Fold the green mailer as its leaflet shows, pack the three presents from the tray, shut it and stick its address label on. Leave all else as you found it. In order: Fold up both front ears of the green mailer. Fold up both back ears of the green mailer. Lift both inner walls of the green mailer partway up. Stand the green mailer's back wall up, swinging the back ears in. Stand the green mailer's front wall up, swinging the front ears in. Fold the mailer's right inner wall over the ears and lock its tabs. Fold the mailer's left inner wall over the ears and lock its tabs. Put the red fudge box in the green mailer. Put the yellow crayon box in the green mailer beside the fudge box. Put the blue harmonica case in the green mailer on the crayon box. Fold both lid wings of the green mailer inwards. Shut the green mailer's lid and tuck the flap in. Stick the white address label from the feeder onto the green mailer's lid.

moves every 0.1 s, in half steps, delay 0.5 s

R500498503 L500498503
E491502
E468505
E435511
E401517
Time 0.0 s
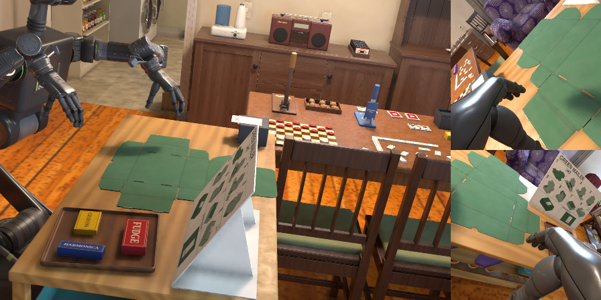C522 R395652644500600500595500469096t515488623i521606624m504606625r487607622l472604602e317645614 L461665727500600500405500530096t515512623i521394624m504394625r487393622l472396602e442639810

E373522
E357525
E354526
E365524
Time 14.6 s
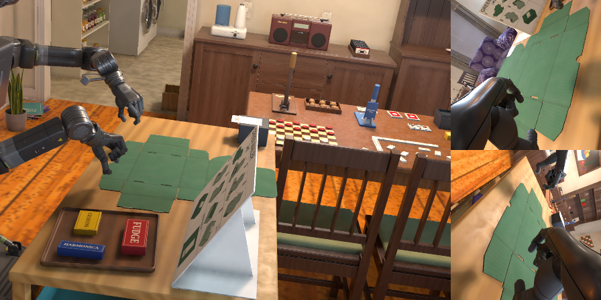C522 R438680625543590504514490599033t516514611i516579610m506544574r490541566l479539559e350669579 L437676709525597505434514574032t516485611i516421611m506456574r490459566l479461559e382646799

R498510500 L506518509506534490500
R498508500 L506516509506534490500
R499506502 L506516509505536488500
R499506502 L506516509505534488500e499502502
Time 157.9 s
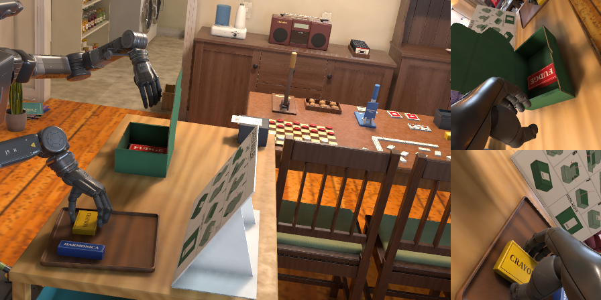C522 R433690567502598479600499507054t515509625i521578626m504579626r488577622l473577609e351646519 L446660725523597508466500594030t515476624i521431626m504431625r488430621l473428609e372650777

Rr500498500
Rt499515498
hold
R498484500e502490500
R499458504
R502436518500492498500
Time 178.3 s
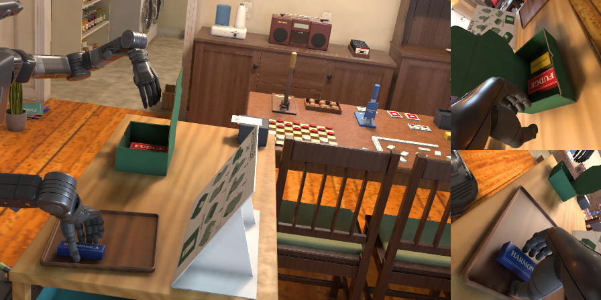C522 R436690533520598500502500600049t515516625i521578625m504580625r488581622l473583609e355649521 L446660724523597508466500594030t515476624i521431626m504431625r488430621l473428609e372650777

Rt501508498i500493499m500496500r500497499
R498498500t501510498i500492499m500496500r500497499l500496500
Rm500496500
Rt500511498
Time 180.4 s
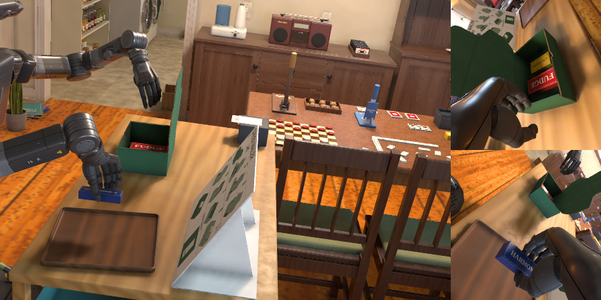C522 R441667570520598499502500600028t516526624i521569625m504569625r487569622l472565609e367646526 L446660725523597508466500594030t515476624i521431626m504431625r488430621l473428609e372650777

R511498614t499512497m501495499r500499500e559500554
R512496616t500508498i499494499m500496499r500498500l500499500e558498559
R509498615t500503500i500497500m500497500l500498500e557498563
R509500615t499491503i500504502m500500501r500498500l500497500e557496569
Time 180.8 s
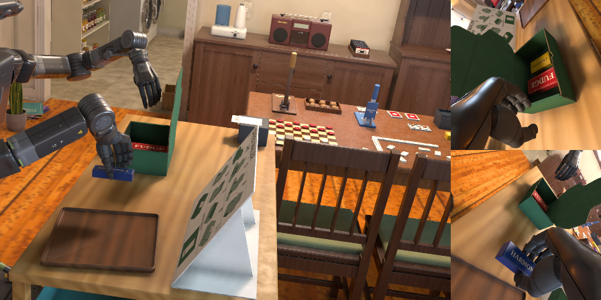C522 R444663593521598500501500600028t516526624i521569625m504569625r487569622l472565609e379646534 L446660725523597508466500594030t515476624i521431626m504431625r488430621l473428609e372650777

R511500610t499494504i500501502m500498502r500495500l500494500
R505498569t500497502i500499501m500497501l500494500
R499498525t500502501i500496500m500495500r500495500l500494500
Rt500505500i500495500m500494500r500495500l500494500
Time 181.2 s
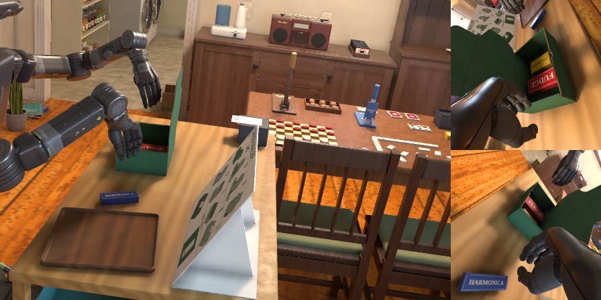C522 R447663614521598500501500600010t516538621i521561623m504564624r487567622l472565609e388646542 L446660725523597508466500594030t515476624i521431626m504431625r488430621l473428609e372650777

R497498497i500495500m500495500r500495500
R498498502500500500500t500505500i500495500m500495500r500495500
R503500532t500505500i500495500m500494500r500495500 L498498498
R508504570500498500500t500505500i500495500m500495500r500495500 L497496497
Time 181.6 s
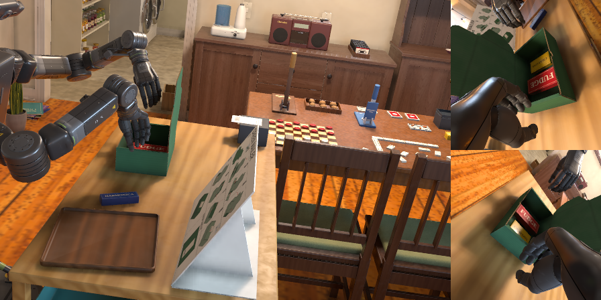C522 R449664636521598500501500600014t515533624i521561625m504561626r487562622l472558609e398645555 L446660725523597508466500594030t515476624i521431626m504431625r488430621l473428609e372650777

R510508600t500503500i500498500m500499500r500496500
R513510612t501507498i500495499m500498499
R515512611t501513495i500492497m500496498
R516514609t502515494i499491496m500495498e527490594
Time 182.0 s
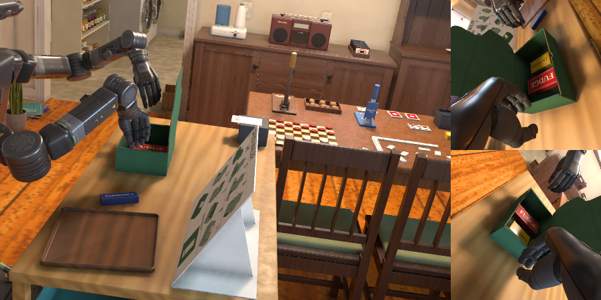C522 R449664636521598500501500600002t515538624i521555626m504555626r487556622l472553609e399645557 L446660725523597508466500594030t515476624i521431626m504431625r488430621l473428609e372650777

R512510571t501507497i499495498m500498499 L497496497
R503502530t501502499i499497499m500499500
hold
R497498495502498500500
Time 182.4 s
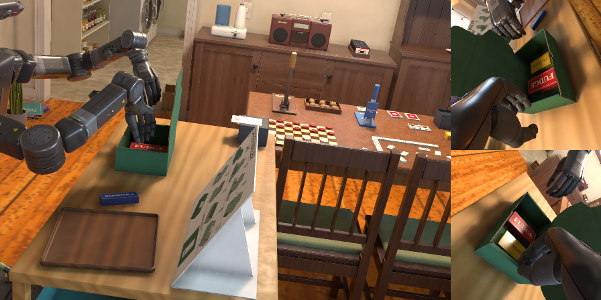C522 R452666657521598500500500600000t515542624i521552626m504551625r487551622l472553609e406645575 L446660725523597508466500594030t515476624i521431626m504431625r488430621l473428609e372650777

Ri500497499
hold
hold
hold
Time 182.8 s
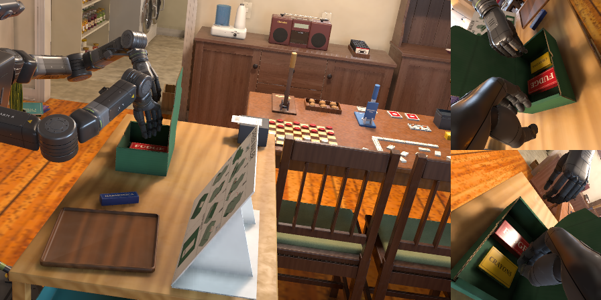C522 R454668670521598499500501600000t515543624i521552626m504550625r487551622l472553609e408643583 L446660725523597508466500594030t515476624i521431626m504431625r488430621l473428609e372650777

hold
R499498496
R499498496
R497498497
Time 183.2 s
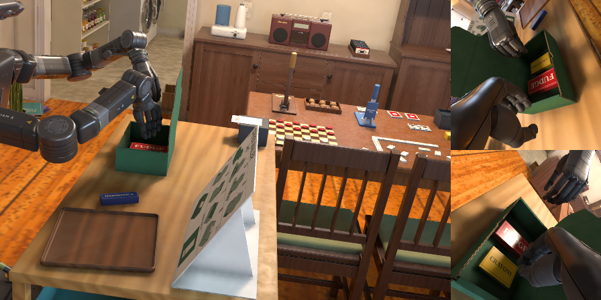C522 R454668670521598500499500600000t515542624i521552626m504550625r487551622l472553609e408644583 L446660724523597508466500594030t515476624i521431626m504431625r488430621l473428609e372650777

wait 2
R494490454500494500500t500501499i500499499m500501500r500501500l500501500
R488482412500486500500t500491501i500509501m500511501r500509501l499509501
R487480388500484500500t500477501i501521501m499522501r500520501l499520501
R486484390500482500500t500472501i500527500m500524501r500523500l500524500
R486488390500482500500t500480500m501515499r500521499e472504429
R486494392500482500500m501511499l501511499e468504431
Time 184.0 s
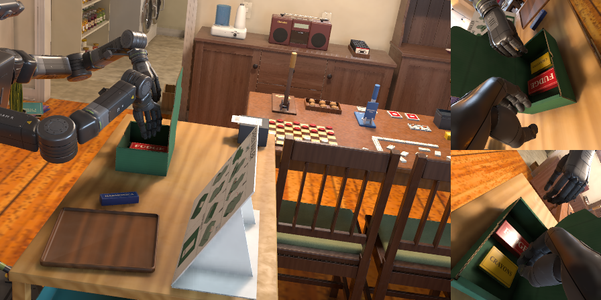C522 R454668669521598500499500600000t515542624i521552626m504550625r487551622l472553609e408644580 L446660724523597508466500594030t515476624i521431626m504431625r488430621l473428609e372650777

R488498390500482500500l501506499e465508434
R486504392500482500500e466508442
R487512398498484500500
R487518407498486500500
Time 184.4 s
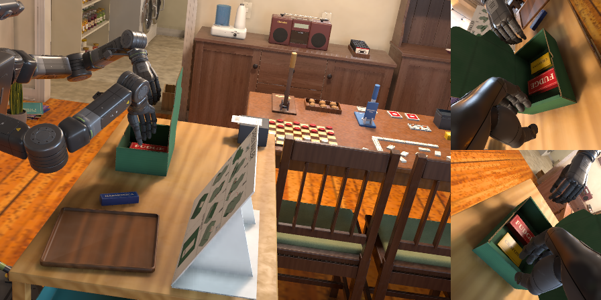C522 R451665647521598503487500599040t515519625i522575626m503572626r487572622l471575610e402646564 L446659724523597508467500594030t515476624i521431626m504431625r488430621l473428609e372650777

R490530418500488502500
R490538428500488502500
R491548434498490500500
R491546443498490500500
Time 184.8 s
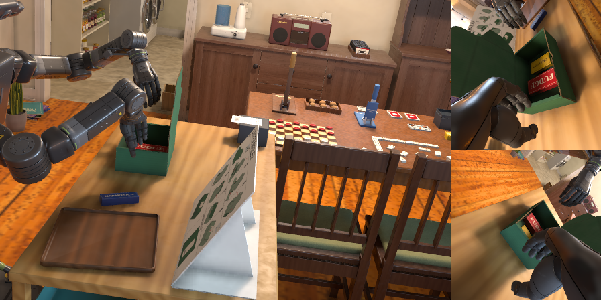C522 R449665625521598506474500597052t515513625i521580626m504580625r487581622l472583609e395647551 L446660724523597508466500594030t515476624i521431626m504431625r488430621l473428609e372650777

R494530464500494500500
hold
hold
hold
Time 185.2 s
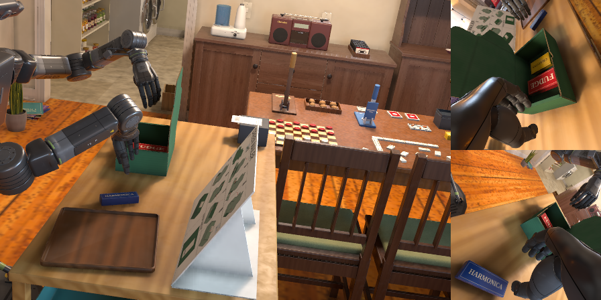C522 R447672609520598508466499594052t514513625i521580626m504580625r487581622l472583609e388652544 L446660724523597508466500594030t515476624i521431626m504431625r488430621l473428609e372650777

hold
hold
hold
R498500500
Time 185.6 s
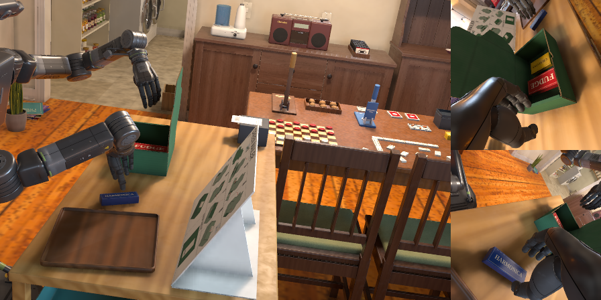C522 R446678603520598509462499593052t515513625i521580626m504580625r487581622l472583609e386653542 L446659724523597508466500594030t515476624i521431626m504431625r488430621l473428609e372650777

hold
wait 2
R496528499
R494558499e488520494
R496568499
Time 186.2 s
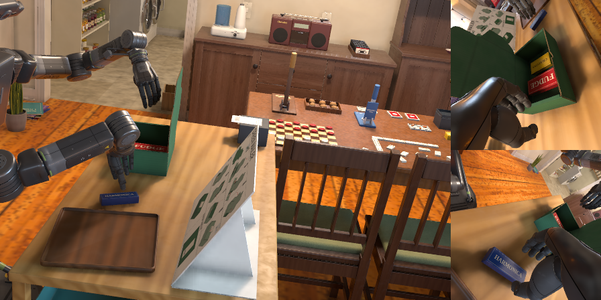C522 R446678603519598508462500593052t515513625i521580626m504580625r487581622l472583609e386654542 L446660724523597508466500594030t515476624i521431626m504431625r488430621l473428609e372650777

R498554500
R498532500
hold
hold
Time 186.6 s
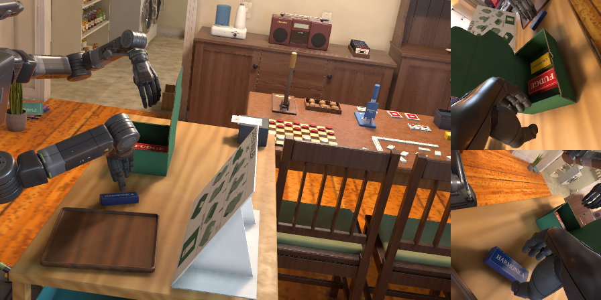C522 R446684603519598508463500593052t515513625i521580626m504580625r487581622l472583609e385656541 L446660724523597508466500594030t515476624i521431626m504431625r488430621l473428609e372650777

Rt500504500i500497500m500497500r500497500l500497500
Rt500507500i500495500m500495500r500495500l500495500
Rm500495500r500495500l500495500
Rt500505500i500495500m500495500r500495500l500495500
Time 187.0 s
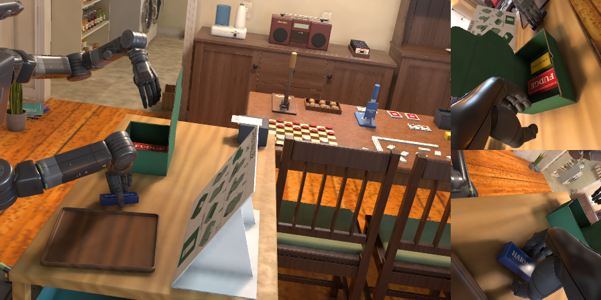C522 R446691603519598508462500593052t515513625i521580626m504580625r487581622l472583609e383659541 L446659724523597508466500594030t515476624i521431626m504431625r488430621l473428609e372650777

Rt500504500i500495500m500495500r500495500l500495500
Rt500504500i500494500m500495500r500495500l500495500
Rt500504500i500494500m500495500r500495500l500495500
Rt500505500i500494500m500495500r500495500l500495500
Rt500505500i500494500m500495500r500495500l500495500
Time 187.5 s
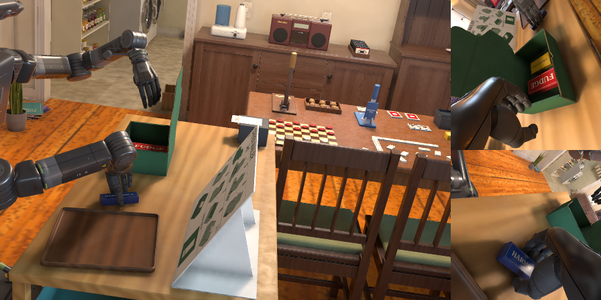C522 R446691603519598508462500593041t515520625i521576626m504574625r487575622l472577609e383659541 L446660724523597508466500594030t515476624i521431626m504431625r488430621l473428609e372650777

Rt500500499i500494500m500500499r500495500l500495500
R498500498t500503499i500498499m500499499r500499500l500495500
Rt500509498i500496499m500498499r500499500
Rt501516497i500494498m500496499r500498499
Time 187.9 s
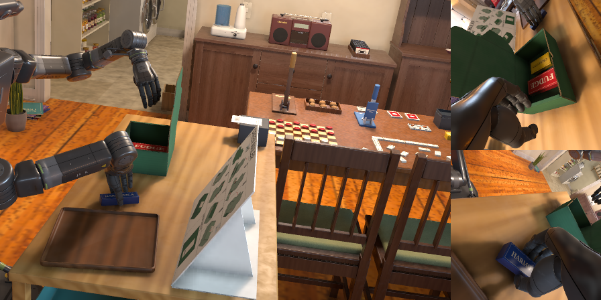C522 R446691603519598508462499593032t515524625i521571626m504569625r487570622l472572609e384659541 L446660724523597508466500594030t515476624i521431626m504431625r488430621l473428609e372650777

Rt501517496i500492498
Rm500495499
hold
hold
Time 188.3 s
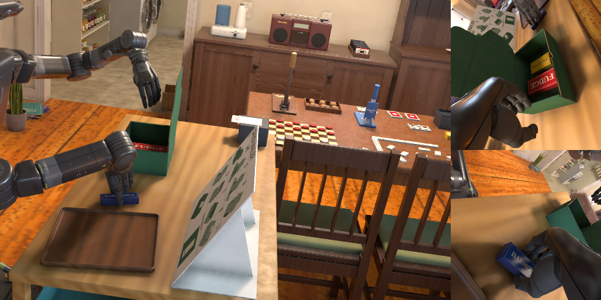C522 R446691603519598508462500593029t515524624i521568626m504568625r487567622l472565609e383659541 L446660724523597508466500594030t515476624i521431626m504431625r488430621l473428609e372650777

R498472500t500515496
R499444506
R502424528500504498500
R505424548500508500500
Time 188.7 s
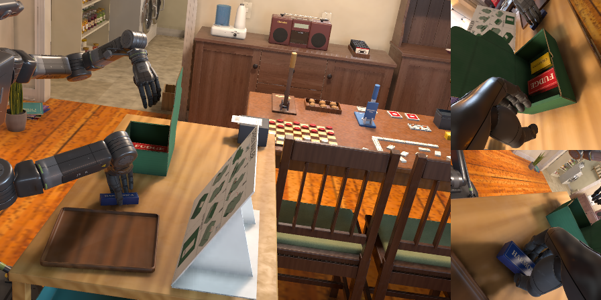C522 R446691603519598508462500593027t516526624i521568625m504568625r487567622l472564609e383659541 L446660724523597508466500594030t515476624i521431626m504431625r488430621l473428609e372650777

R507424566500510500500
R509428578500512500500e542464540
R508436588500514500500
R509446592500514500500
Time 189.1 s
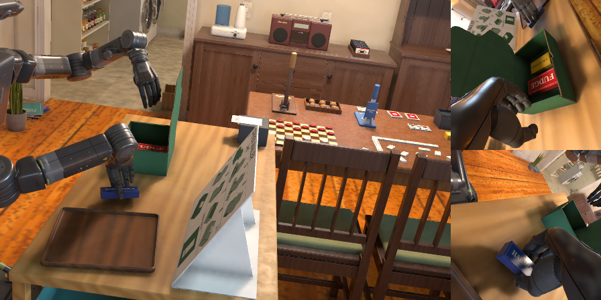C522 R446682605520598508463500593027t516526624i521568626m504567625r487567622l472564609e386656542 L446659724523597508466500594030t515476624i521431626m504431625r488430621l473428609e372650777

R508464601502516500500
R507482603502516500500
R506492607500516498500t499515496
R504496608500518498500e531484567
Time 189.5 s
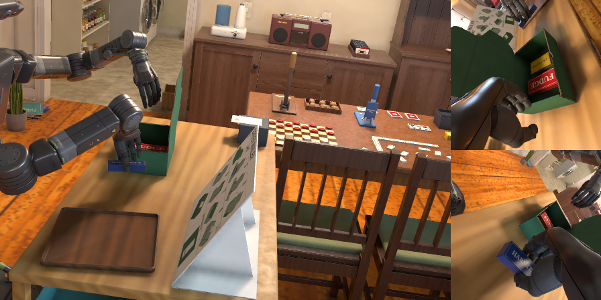C522 R448670618520598506470500595027t516526624i521568626m504567625r487567622l472564609e392651548 L446660724523597508466500594030t515476624i521431626m504431625r488430621l473428609e372650777

R504502608502518500500e528486570
R507506605502518500500e525490574
R515516603502516498500e522496581
R521522594502514498500e518498580
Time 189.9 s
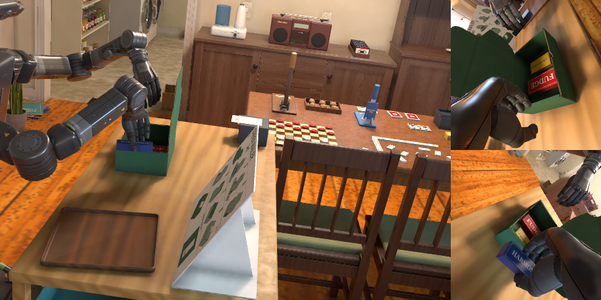C522 R450664642520598503482500598027t516526624i521568626m504567625r487567622l472564609e402646563 L446660724523597508466500594030t515476624i521431626m504431625r488430621l473428609e372650777

R516516560
R507504521500504500500
hold
hold
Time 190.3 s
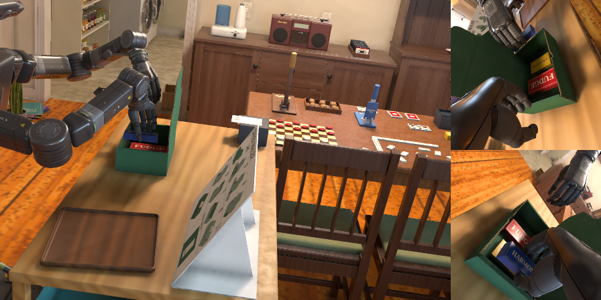C522 R452665665521598501495500600027t515526624i521568626m504567625r487567622l472564609e407643579 L446660724523597508466500594030t515476624i521431626m504431625r488430621l473428609e372650777

R497498497502500498500
hold
R497516497t498514496m500495498r501498499
R498546492
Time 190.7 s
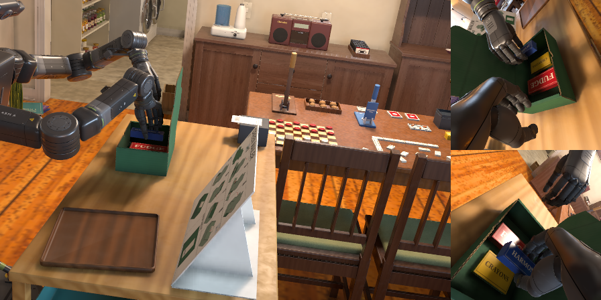C522 R454668673520598500499500600027t515526624i521568626m504567625r487567622l472564609e409643586 L446660724523597508466500594030t515476624i521431626m504431625r488430621l473428609e372650777

R498570492
R499572496
R498560498
R498542498
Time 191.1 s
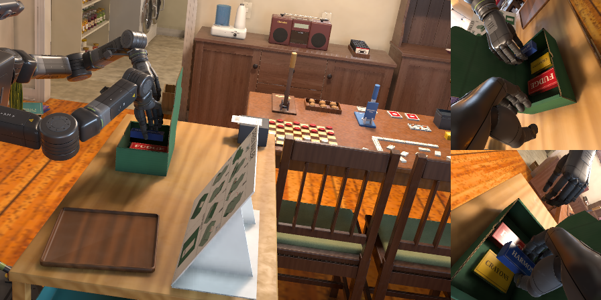C522 R454669673521598500499500600027t515526624i521568625m504567625r487567622l472564609e408644585 L446660724523597508466500594030t515476624i521431626m504431625r488430621l473428609e372650777

R497524497
hold
R498500498
hold
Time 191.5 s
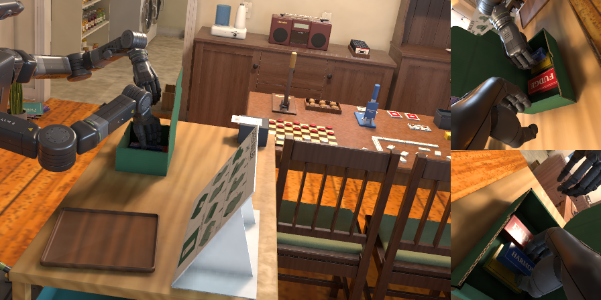C522 R454683672521598500499500600027t514525624i521568625m504567625r488567621l472564609e407652584 L446660724523597508466500594030t515476624i521431626m504431625r488430621l473428609e372650777

Rt500515496r500499500
Rt500508498i500497499m500497499
Rt500501500i500501500m500500501r500499500
Rt500499500m500501500r500501500l500501500
Rt500499500i500502500m500502500r500502500l500502500
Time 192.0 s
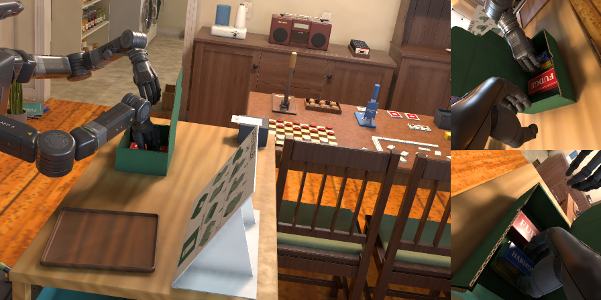C522 R454687672521598501499500600027t514525624i521567625m504567625r488567622l472564609e406654583 L446660724523597508466500594030t515476624i521431626m504431625r488430621l473428609e372650777

Rt500498499i500503500m500503499r500503500l500503500
Rt500498500i500504500m500503500r500503500l500504500
Rt500492500i500510500m500508500r500509500l500512500
Rt501493500i500512500m500508500l500513500
Rt501495500i500512500m500506500r500506500
Ri500506500l500505500
Ri500499500r500501500
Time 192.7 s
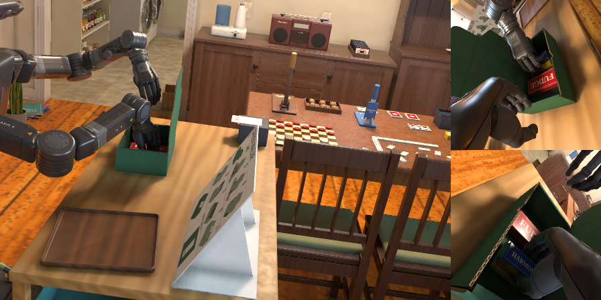C522 R454687672521598500499500600033t514522624i521569625m504571625r488570622l472567609e406654583 L446660724523597508466500594030t515476624i521431626m504431625r488430621l473428609e372650777

Ri500496500
hold
hold
R498488498
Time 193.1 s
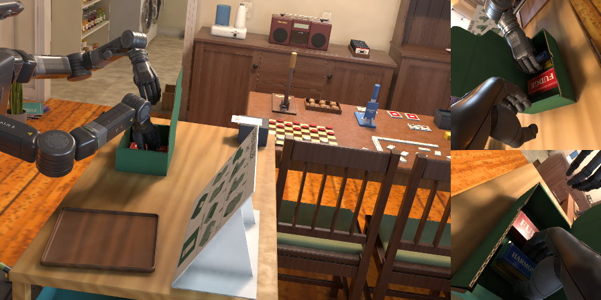C522 R454687672521598500499500600050t515515624i521582625m504578625r488578622l472580609e406654583 L446660724523597508466500594030t515476624i521431626m504431625r488430621l473428609e372650777

R498470498
R498448498
R498434498e507460505
R498424498
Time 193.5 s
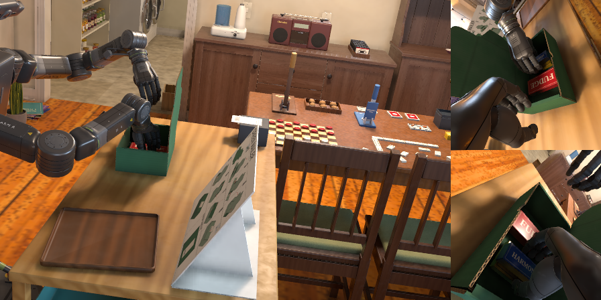C522 R454687672521598500499500600049t515515624i521579625m504578625r488579622l472581609e406654583 L446660724523597508466500594030t515476624i521431626m504431625r488430621l473428609e372650777

R498418498
R498434498
R500464498
hold
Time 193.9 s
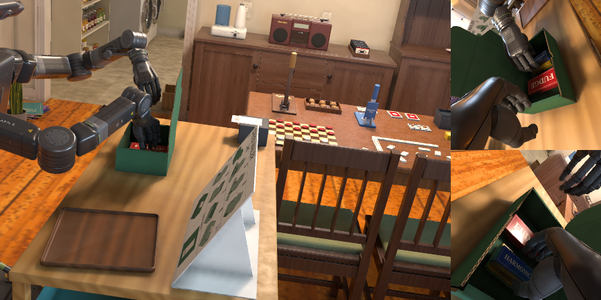C522 R454678672522598500499500600049t515515624i521579625m504578625r488579622l472581609e407649584 L446660724523597508466500594030t515476624i521431626m504431625r488430621l473428609e372650777

hold
hold
E509500
E532500
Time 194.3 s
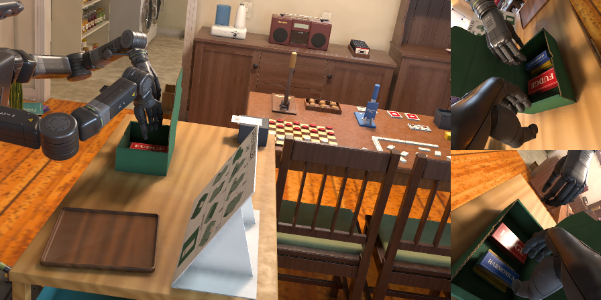C522 R454666672521598500499500600049t515515624i521579625m504578625r488579622l472581609e408642585 L446660724523597508466500594030t515476624i521431626m504431625r488430621l473428609e372650777

E563500
E589500
E597500
E582500
R496496498
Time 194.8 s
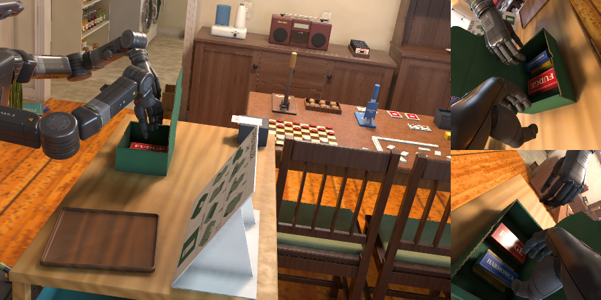C522 R454666672521598500499500600049t515515624i521579625m504578625r488579622l472581609e408642585 L446660724523597508466500594030t515476624i521431626m504431625r488430621l473428609e372650777

hold
hold
R499498498
hold
